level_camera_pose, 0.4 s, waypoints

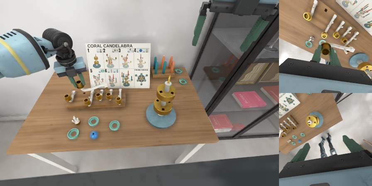R 209 162 314, 1 100 0, 97 -1 -25, 110. L -286 420 426, 0 100 0, 93 0 36, 27. Base. Camera 664, 0 75 66, 100 0 0
R552540329501600500597499475110 L429605356500600500593500536027 B500500500

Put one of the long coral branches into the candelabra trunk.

L429605356500600500594500534001 B501499499
